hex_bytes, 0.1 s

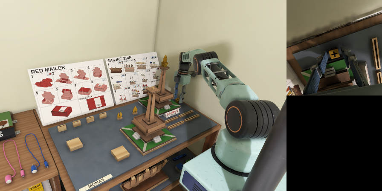R 283 629 1146, 0 100 0, 53 0 -85, 46. Base. Camera 674, 4 48 88, 100 -8 0

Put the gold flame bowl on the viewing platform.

800800800800800800D3E800800800
